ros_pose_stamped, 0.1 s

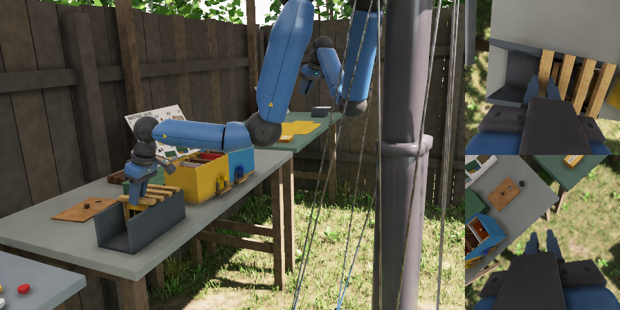R 448 -433 343, 51 -16 -85, -31 -95 0, 19. L 485 472 115, 30 9 -95, 27 -96 0, 19. Base. Camera -438 1061 505, 65 -72 -25, -75 -66 -6
right_pose: {position: {x: 0.4482, y: -0.4329, z: 0.3427}, orientation: {x: 0.949, y: -0.152, z: 0.273, w: 0.043}}
right_gripper: {position: 0.0194}
left_pose: {position: {x: 0.4848, y: 0.4724, z: 0.1151}, orientation: {x: -0.978, y: -0.136, z: -0.157, w: 0.022}}
left_gripper: {position: 0.0187}
base: {forward: 0.0000, left: 0.0000, turn_left: 0.000}

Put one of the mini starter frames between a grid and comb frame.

right_pose: {position: {x: 0.4481, y: -0.4331, z: 0.3427}, orientation: {x: 0.949, y: -0.152, z: 0.273, w: 0.043}}
left_pose: {position: {x: 0.4849, y: 0.4724, z: 0.1437}, orientation: {x: -0.978, y: -0.136, z: -0.157, w: 0.023}}
left_gripper: {position: 0.0000}
base: {forward: -0.0001, left: 0.0000, turn_left: 0.000}
